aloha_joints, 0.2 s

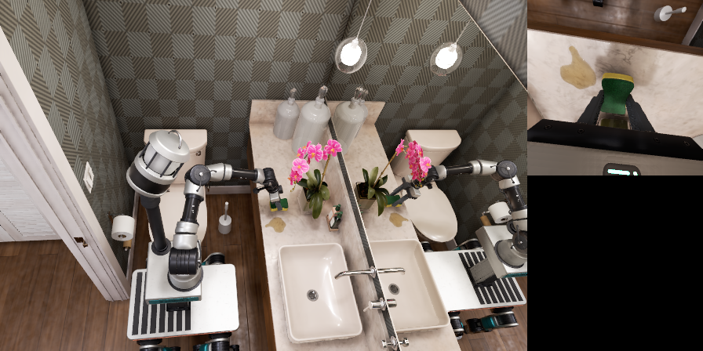R joints -85 68 -70 89 65 52 5, 511 390 53, 35 0 -94, 1 100 0, 50. Torso joints 208. Camera 96 -607 1745, 17 57 -81, 99 -11 13
[-1.490, 1.191, -1.228, 1.552, 1.130, 0.904, 0.092, 0.39, 0.208]

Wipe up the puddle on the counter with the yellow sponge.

[-1.490, 1.189, -1.233, 1.550, 1.128, 0.910, 0.094, 0.38, 0.208]
